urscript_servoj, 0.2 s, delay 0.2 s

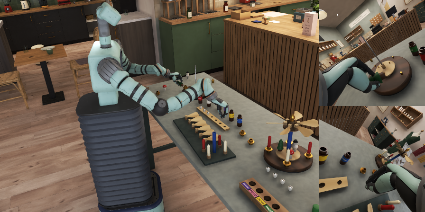R joints 46 31 -31 77 45 -101 95, 606 -263 119, 0 0 -100, 83 -56 0, 0, tips 12 36 104, 18 44 105, 3 41 105. L joints 9 47 -28 122 19 -87 109, 455 293 109, 36 -5 -93, -81 -51 -29, 7, tips 13 -26 104, 13 -53 105, 6 -38 53. Torso joints 317. Base. Camera 203 -1643 928, 4 89 -45, 99 -9 -10
servoj([0.8009, 0.5468, -0.5331, 1.3389, 0.7844, -1.7547, 1.6592]) # right
rq_move(255) # right
set_thumb([0.012, 0.036, 0.104]) # right
set_index([0.018, 0.044, 0.105]) # right
set_middle([0.003, 0.041, 0.105]) # right
servoj([0.1599, 0.8155, -0.4883, 2.1264, 0.3365, -1.5215, 1.8966]) # left
rq_move(232) # left
set_thumb([0.013, -0.026, 0.104]) # left
set_index([0.013, -0.053, 0.105]) # left
set_middle([0.006, -0.038, 0.053]) # left
set_torso([0.317])
set_base([0.000, 0.000, 0.0000])

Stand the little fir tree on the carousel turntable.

servoj([0.8006, 0.5464, -0.5339, 1.3370, 0.7836, -1.7523, 1.6584]) # right
set_thumb([0.013, 0.040, 0.103]) # right
set_index([0.018, 0.042, 0.104]) # right
set_middle([0.003, 0.040, 0.104]) # right
servoj([0.3655, 0.7268, -0.5291, 2.0901, 0.6114, -1.8912, 1.7265]) # left
rq_move(255) # left
set_thumb([0.014, -0.038, 0.101]) # left
set_index([0.015, -0.043, 0.102]) # left
set_base([0.000, 0.000, -0.0002])
